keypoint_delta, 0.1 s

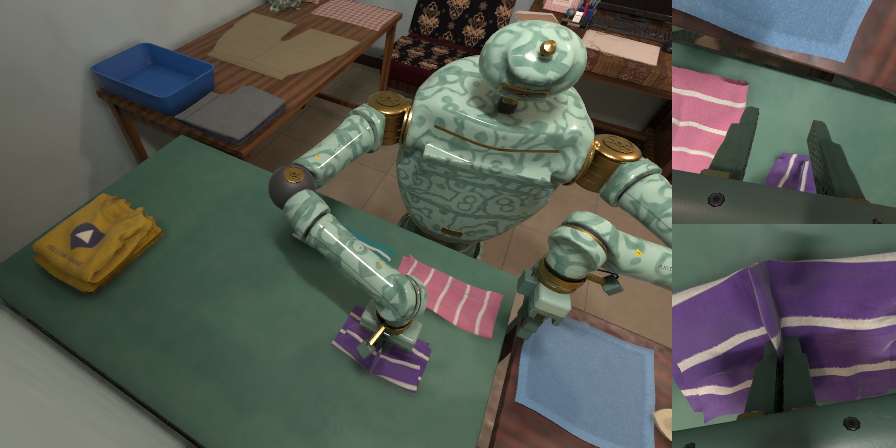R 129 768 304, 0 100 -1, -88 0 48, 3. L 378 630 297, -5 98 -17, -40 -18 -90, 41. Base. Camera 1541, 3 77 64, 100 -3 0

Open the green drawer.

R500497499504499499496499503 L500500500 B500500500
